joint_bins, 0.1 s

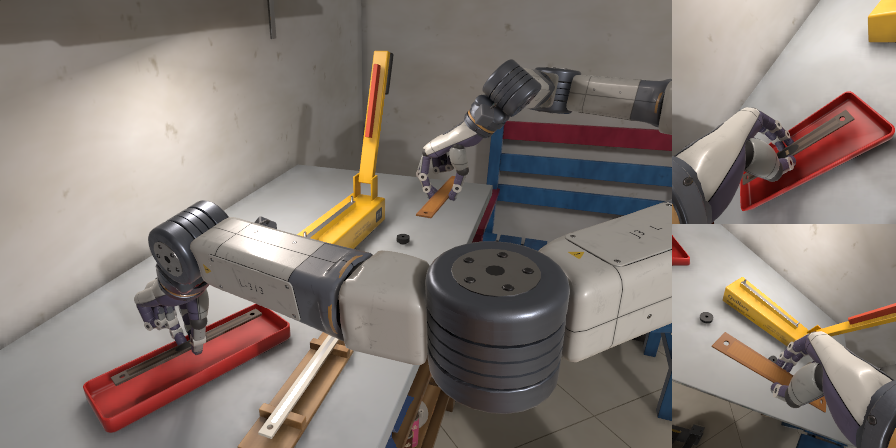R joints 88 32 -79 120 -124 96 -98, 500 -54 134, 0 0 -100, 100 3 0, 23, tips 15 26 124, 24 63 125, 6 63 125, -9 40 59, -20 39 54. L joints 81 54 -82 62 94 -52 -15, 695 424 48, 0 0 -100, -95 32 0, 13, tips 15 -31 124, 24 -58 126, 6 -58 125, -10 -42 56, -22 -42 51. Torso joints 585. Base. Camera 225 806 475, 46 -78 -41, -87 -50 -3

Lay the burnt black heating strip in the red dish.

128 128 128 128 128 128 128 21 128 128 128 128 128 128 128 128 128 128 128 128 128 128 128 125 128 128 127 128 131 127 1 128 128 128 128 128 128 128 128 128 128 128 128 128 128 128 128 128 128 128
